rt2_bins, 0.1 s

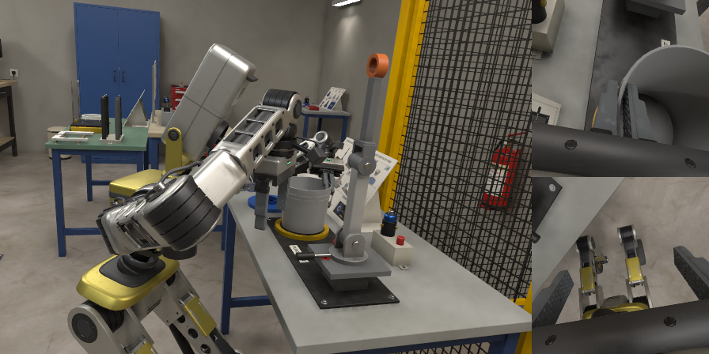R 320 -119 258, 0 0 -100, 0 -100 0, 110. L 325 446 153, 34 -68 -65, -86 -50 8, 8. Base. Camera 552 -816 538, -33 91 -27, 93 36 8

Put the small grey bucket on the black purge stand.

0 128 128 128 128 128 128 0 128 128 124 128 128 128 255 128 128 128
